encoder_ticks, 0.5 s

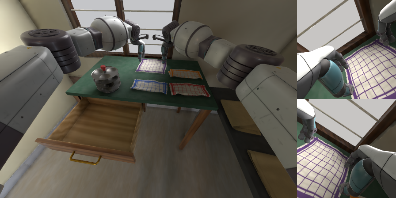R joints 124 10 -85 43 -117 62 -138, 1077 -20 879, 0 2 -100, 100 -4 0, 56, tips 21 20 153, 30 96 155, 6 96 155. L joints 128 21 -96 46 80 -53 28, 1087 170 882, 1 -2 -100, -100 5 -1, 56, tips 22 -20 153, 30 -96 155, 6 -96 155. Torso joints 291. Base. Head 7 46. Camera 255 10 1242, 69 8 -72, 12 -99 0
3457,2157,1084,2542,712,2759,474,56,21,20,153,30,96,155,6,96,155,3508,2291,951,2574,2961,1443,2362,56,22,-20,153,30,-96,155,6,-96,155,291,0,0,2048,2125,2570

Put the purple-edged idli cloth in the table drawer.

3439,2064,1097,2342,738,2697,371,56,21,20,153,30,96,155,6,96,155,3466,2200,991,2381,2996,1465,2238,56,22,-20,153,30,-96,155,6,-96,155,292,0,0,2048,2125,2570
